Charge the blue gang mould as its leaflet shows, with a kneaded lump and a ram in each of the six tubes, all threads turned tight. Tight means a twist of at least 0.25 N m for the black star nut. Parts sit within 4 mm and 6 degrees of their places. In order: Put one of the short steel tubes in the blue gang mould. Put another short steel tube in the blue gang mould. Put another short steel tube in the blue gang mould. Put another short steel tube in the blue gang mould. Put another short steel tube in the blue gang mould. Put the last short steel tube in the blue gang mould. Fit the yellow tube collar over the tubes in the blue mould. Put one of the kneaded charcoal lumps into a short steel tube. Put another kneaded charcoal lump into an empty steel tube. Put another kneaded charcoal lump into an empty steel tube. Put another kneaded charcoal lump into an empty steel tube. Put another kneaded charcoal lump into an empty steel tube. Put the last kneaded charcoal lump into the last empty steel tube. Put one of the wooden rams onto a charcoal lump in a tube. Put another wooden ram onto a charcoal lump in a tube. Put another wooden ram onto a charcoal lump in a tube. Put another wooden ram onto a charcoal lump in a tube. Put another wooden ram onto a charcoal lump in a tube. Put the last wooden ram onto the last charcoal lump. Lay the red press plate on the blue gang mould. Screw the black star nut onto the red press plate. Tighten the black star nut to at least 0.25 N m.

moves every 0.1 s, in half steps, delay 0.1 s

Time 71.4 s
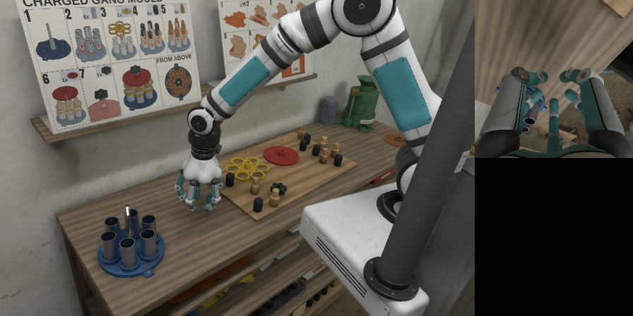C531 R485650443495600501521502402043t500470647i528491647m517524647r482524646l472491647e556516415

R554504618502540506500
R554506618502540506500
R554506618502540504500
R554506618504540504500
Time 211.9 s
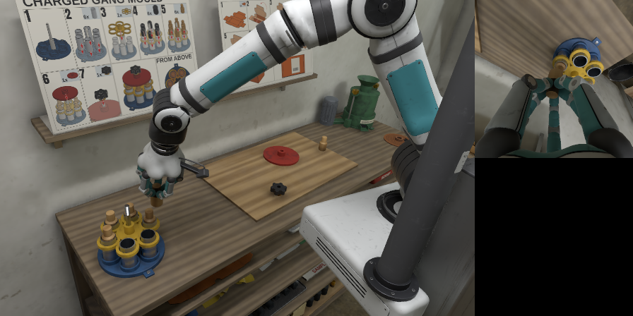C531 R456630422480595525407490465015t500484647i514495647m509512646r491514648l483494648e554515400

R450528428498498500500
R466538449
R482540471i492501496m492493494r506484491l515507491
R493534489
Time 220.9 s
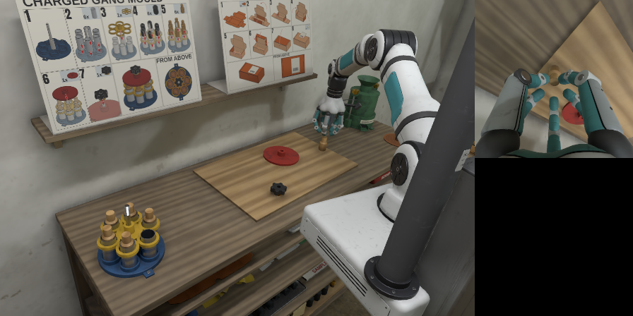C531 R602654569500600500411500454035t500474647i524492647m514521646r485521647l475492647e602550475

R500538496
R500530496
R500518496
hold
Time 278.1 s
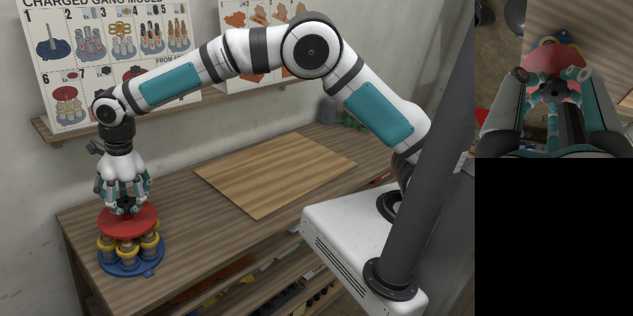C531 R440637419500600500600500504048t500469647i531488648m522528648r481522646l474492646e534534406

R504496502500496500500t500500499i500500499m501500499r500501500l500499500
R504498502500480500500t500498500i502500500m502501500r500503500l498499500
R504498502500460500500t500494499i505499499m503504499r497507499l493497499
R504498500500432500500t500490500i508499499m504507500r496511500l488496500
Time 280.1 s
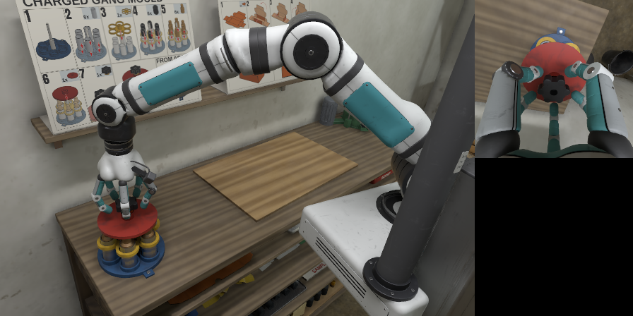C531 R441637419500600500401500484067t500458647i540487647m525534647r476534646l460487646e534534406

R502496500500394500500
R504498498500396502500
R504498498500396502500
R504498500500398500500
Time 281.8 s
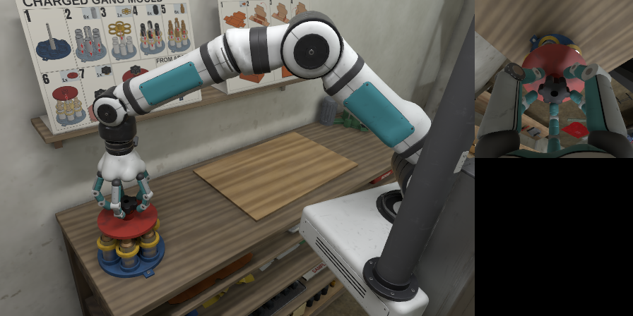C531 R440637419500600500551500414055t500465647i534489647m521529647r479530646l466489647e534534406

R502498498500564500500t500508500i489504500m495493500r507491500l511504500
R504498498500590500500t500503499i496502498m497496498r501498499l502501499
R504500498500604500500t500507496i489504494m493489494r504495496l507502496
R502500498500606500500t500512493i482506490m489483490r507490493l514504492
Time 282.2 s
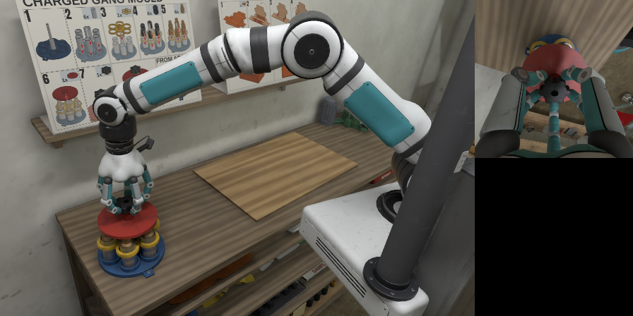C531 R441637419500600500504500400047t500468648i532489648m519527648r482524646l470491647e534534406

R502498498500606500500t500513493i481507490m488483490r508489493l516504492
R502496498500606500500t500513494i482507491r507491495l515504493
R500496498500606500500i482507492m490484492l514503494
R500496498500606502500r507492496
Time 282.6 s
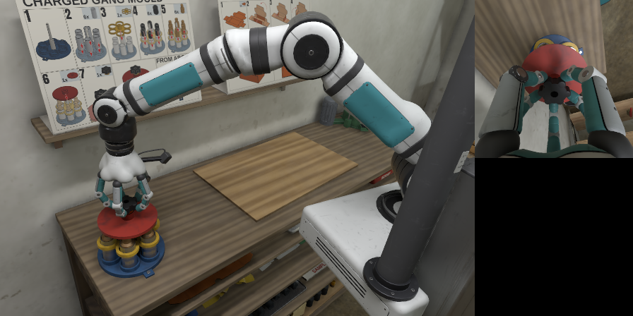C531 R441638419501600500425501434045t500469646i531489646m518526646r483522644l471491645e533534406

R500496498500606502500m491483492
R500496498500602500500
R498496500500588500500
R498496500500574502500
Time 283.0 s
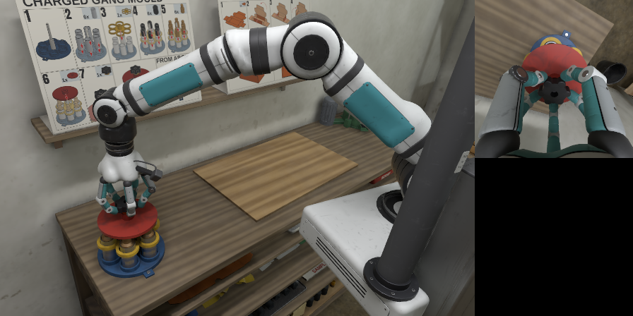C531 R441638419501600500400501502044t500469646i531489646m518526646r483522644l471491645e533534406

R500496500500566502500
R500496500500564502500i483508492m491483492r506494497
R500496500500566500500
R500496502500566500500
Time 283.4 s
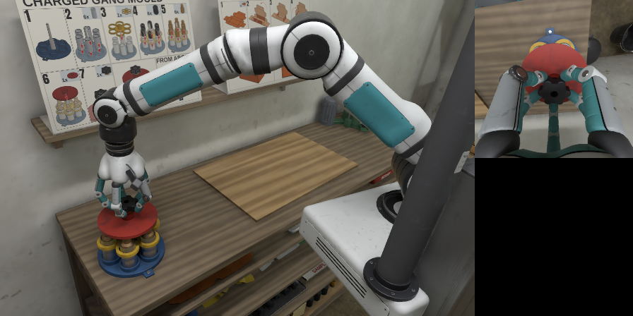C531 R441638419501600500413501549045t500469646i531489646m518526646r483522645l471491646e533534406

R500496502500564500500
R500496502500564502500l515502494
R498496502500566502500
R498496502500564500500i483510492r504492497l515500494
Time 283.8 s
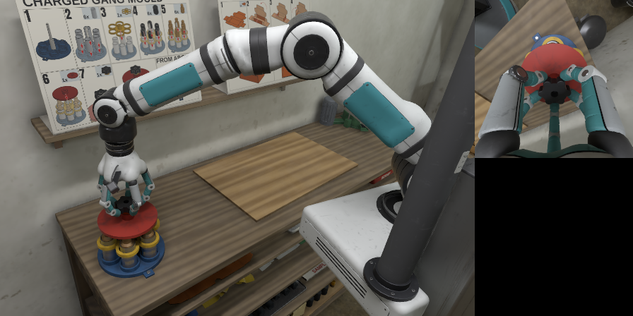C531 R441638419500600500445501583045t500468646i531488646m521524646r485523644l471492645e534534406

R502498500500486500500
Ri483513492m487487492r501490497l516496494
hold
Ri483509492m492483492r506493497l516500494
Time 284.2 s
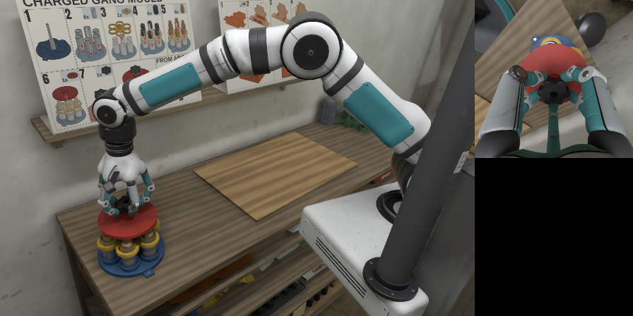C531 R441638418501600500440501580045t500468646i530490646m517526646r482522645l471490646e533534406

hold
R504498502500504500500
R504498502500514500500
R504498502500522500500
R504498502500518500500
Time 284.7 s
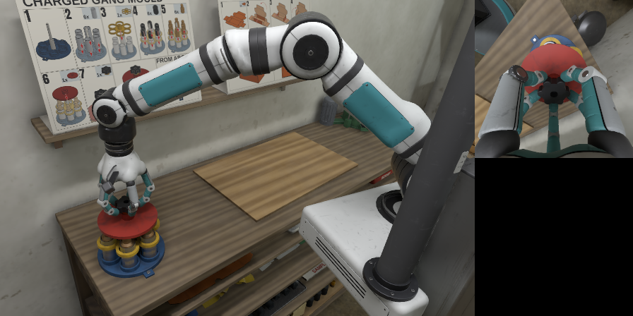C531 R441638418501600500445501584045t500468646i530489646m519525646r484523645l470491646e533534406

hold
Rr502492497l517497494
hold
Ri483512492m489485492r501491497l517496494
hold
Rt500510497i488507495m492489495r501494498l512497496
Rt500503499i496503499m498497499r500498500l504499499
R504496500t500499500i501500500m501500500r500501500l499500500
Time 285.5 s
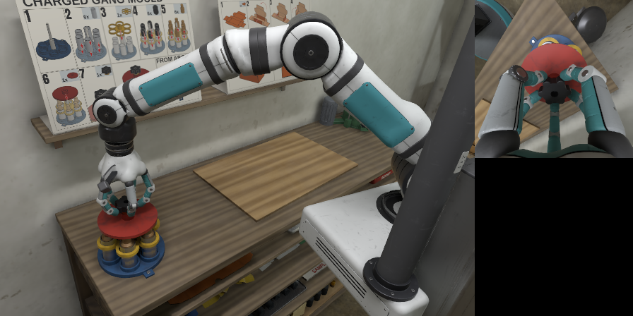C531 R441638419501600499449501586046t500467647i532488647m521525647r485524645l470492646e534534406

Rm500501500
Rt500499500m500501500r499501500l499499500
Ri500500499r498501500l499499500
Rt500497500i502500500m502502500r497503500l497498500
Rt500493499i507499499m503506499r492508500l493497500
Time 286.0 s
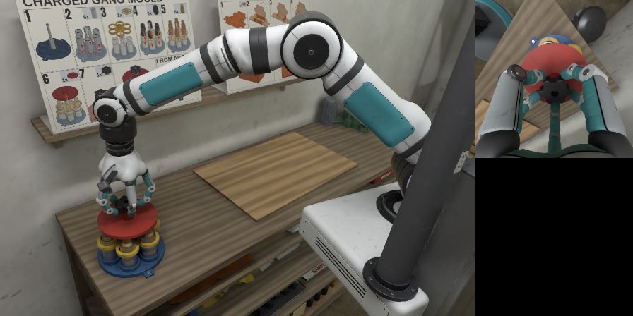C531 R441638419501600499450501587050t500465647i534487647m522527647r484526645l468492646e534534406

R502492500t500492500i509499500m503507500r492508501l492496501
R502476500t500495500i506500500
R504456496i502500500
R511434489r498501501
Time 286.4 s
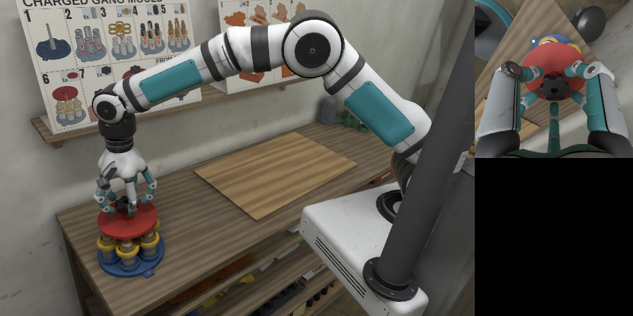C531 R441633419501600499450501587066t500458647i541487646m525533647r477533646l461488647e535532406

R518418480m500501500l499499500
R526420474
R528430470
R524448474500500500500
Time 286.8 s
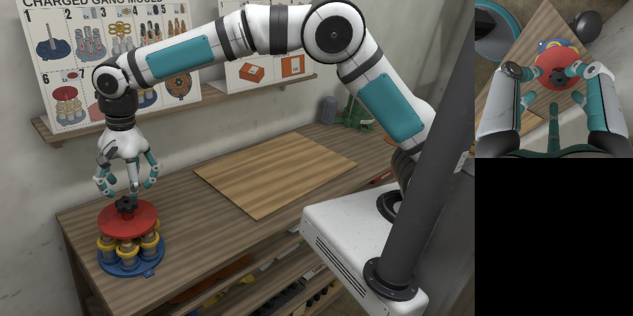C531 R445619414500600500450501587067t500458647i540486646m525534647r475534647l460487647e541526404

R518466480
R511484489
hold
hold
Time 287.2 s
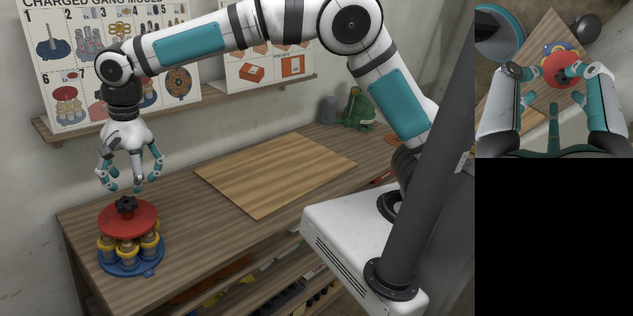C531 R447613411500600500450500587067t500458647i540486646m525534647r475534647l460487647e545522401

hold
hold
hold
hold
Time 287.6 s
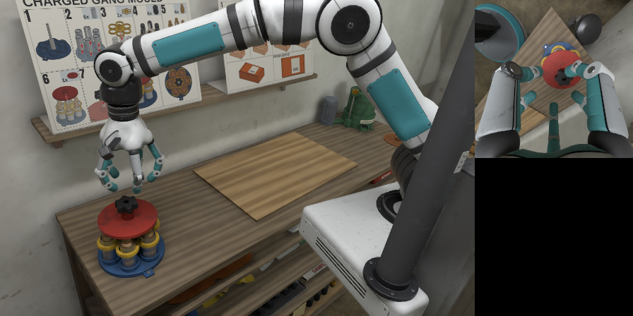C531 R447613411500600500450501587067t500458647i540486646m525534647r475534647l460487647e545522402

hold
hold
hold
hold
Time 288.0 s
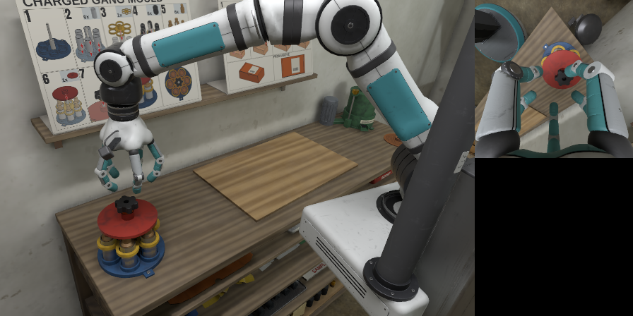C531 R447613411500600500450501587067t500458647i540486646m525534647r475534647l460487647e545522402

done
